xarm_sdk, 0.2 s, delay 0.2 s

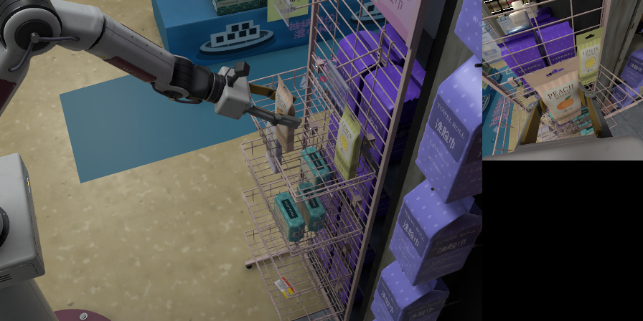R 760 4 348, 86 -21 -47, -24 -97 0, 62. Camera 353 -882 1343, 20 61 -77, 94 -34 -3
arm.set_servo_cartesian([760.2, 4.0, 347.8, -179.9, -61.9, -13.8])
arm.set_gripper_position(365)

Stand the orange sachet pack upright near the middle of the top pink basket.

arm.set_servo_cartesian([759.9, 3.3, 343.5, -180.0, -62.0, -14.1])
arm.set_gripper_position(363)
